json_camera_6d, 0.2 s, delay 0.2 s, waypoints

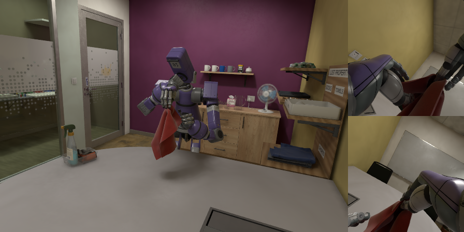R -26 -50 1080, -10 95 -31, -31 -33 -89, 0, tips 14 40 125, 21 51 126, 4 51 127, -13 47 121. L 28 18 1115, -62 8 -78, -74 26 62, 35, tips 15 -22 124, 21 -72 125, 4 -72 125, -12 -73 121. Base. Camera 617, 4 -97 -22
{"right": {"position": [-0.026, -0.050, 1.080], "rotation": [0.946, -0.006, -0.324, -0.308, -0.325, -0.894], "gripper": 0.000, "thumb": [0.014, 0.040, 0.125], "index": [0.021, 0.051, 0.126], "middle": [0.004, 0.051, 0.127], "ring": [-0.013, 0.047, 0.121]}, "left": {"position": [0.028, 0.018, 1.115], "rotation": [-0.253, -0.963, 0.097, -0.744, 0.257, 0.617], "gripper": 0.035, "thumb": [0.015, -0.022, 0.124], "index": [0.021, -0.072, 0.125], "middle": [0.004, -0.072, 0.125], "ring": [-0.012, -0.073, 0.121]}, "base": [0.000, 0.000, 0.000]}

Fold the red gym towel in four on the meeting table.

{"right": {"position": [-0.027, -0.050, 1.081], "rotation": [0.946, -0.003, -0.323, -0.307, -0.323, -0.895], "gripper": 0.000, "thumb": [0.021, 0.081, 0.101], "index": [0.018, 0.025, 0.112], "middle": [0.005, 0.037, 0.118], "ring": [-0.013, 0.047, 0.121]}, "left": {"position": [0.028, 0.018, 1.115], "rotation": [-0.252, -0.963, 0.098, -0.744, 0.258, 0.617], "gripper": 0.035, "thumb": [0.015, -0.022, 0.124], "index": [0.021, -0.071, 0.125], "middle": [0.004, -0.072, 0.125], "ring": [-0.012, -0.074, 0.122]}, "base": [0.000, 0.000, -0.001]}
